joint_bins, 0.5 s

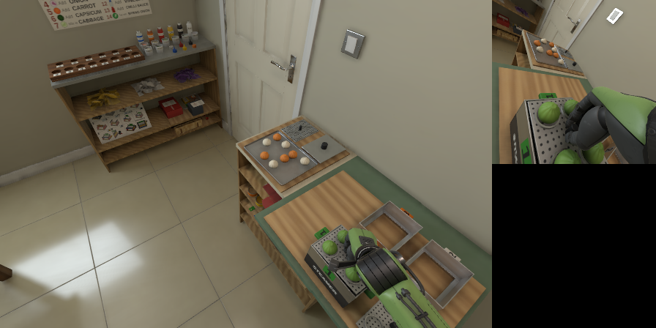R joints -25 35 125 -68 45, 360 -332 153, 1 -10 -99, 92 -39 5, 6, tips 15 35 124, 24 56 126, 6 56 126, -10 42 58. Torso joints 868. Base. Camera 129 -10 822, 67 -8 -74, -11 -99 0

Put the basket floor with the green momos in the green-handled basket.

128 123 119 137 125 0 128 128 128 128 128 128 128 128 128 128 128 128 128 128 128 128
